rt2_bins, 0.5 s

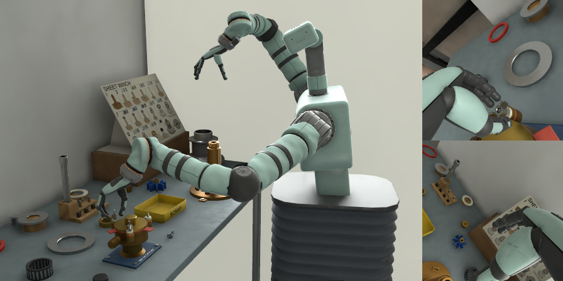R 404 1 442, 0 0 -100, 100 0 0, 81, tips 13 -10 103, 18 89 104, 3 90 105. L 593 453 117, 0 0 -100, -90 -43 0, 25, tips 13 -21 105, 18 -58 105, 3 -59 105. Base. Camera 63 1647 667, 20 -95 -26, -98 -20 -1

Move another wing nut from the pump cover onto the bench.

0 128 128 128 128 128 128 0 128 128 128 128 128 128 128 128 128 128 128 128 128 128 128 219 129 122 128 128 134 128 128 134 128 128 128 128
